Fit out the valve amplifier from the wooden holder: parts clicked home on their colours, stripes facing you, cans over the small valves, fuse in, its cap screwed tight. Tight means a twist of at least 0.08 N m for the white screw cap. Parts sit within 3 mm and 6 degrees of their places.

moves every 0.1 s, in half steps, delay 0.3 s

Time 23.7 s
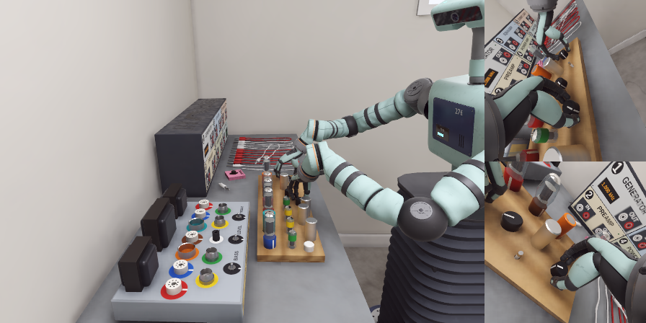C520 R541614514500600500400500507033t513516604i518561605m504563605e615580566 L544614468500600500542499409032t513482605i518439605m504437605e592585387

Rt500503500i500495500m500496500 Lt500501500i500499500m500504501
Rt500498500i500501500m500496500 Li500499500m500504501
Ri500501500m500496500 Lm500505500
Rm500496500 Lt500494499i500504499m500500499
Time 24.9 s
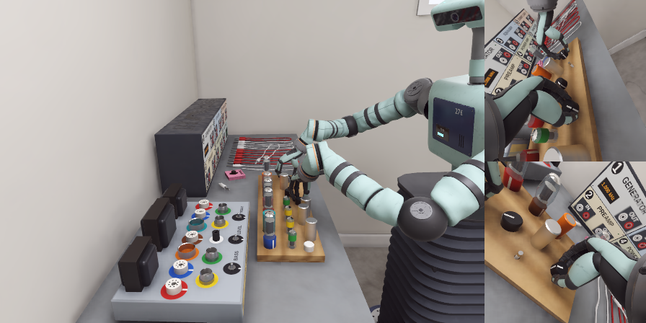C520 R541614514500600500400500507023t513520604i518556605m504555604e615580566 L544614468500600500542499409022t513478604i518443605m503443605e592585387

R517444465501472502500t501505499i500496499 L506438453500476500500
R522452461500468500500 L506454437500470500500t500493499i499505499
R521456459500466500500 L510466431500466500500e512490448
R519458460500464500500t501506499i499495499m500498499 L510470431500464500500t500492498i499506498m500503499e516490450
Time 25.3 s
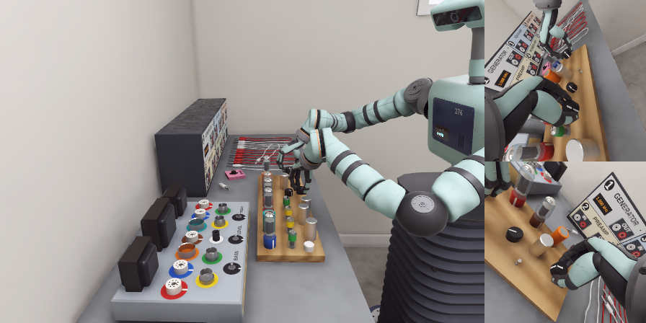C520 R541605512500600499400500501023t513519604i518556605m503555605e612575568 L544604466500600500545500411022t513478604i518443605m503444605e589579384

R520456462500464500500 L507472430499466498500e516484450
R522456461500464500500 L507472430499466498500
R520458462500464500500t500507499e481490486 L508472432500464500500i500505499
R520458462500466500500i500495499 L508472432500464500500
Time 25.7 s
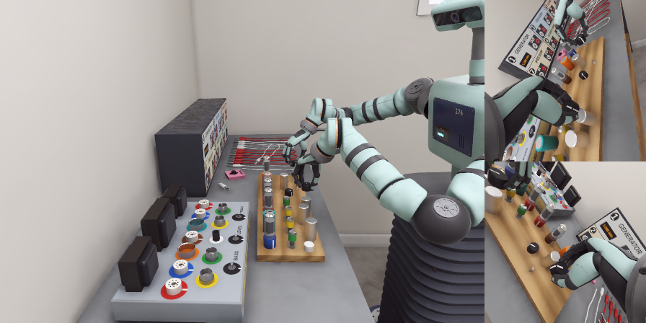C520 R546594502499600500404499472023t513520604i518556605m503555605e610571568 L546593451500600501568501426022t513478604i517443605m503444605e592576371

R520458462499466498500 L508472432499466498500
R518458463499466498500i500494499m500498500 L508470432499466498500
R517466468500472500500t501508499 L508470432500466500500
R513474479500478500500 L508470432498466501500
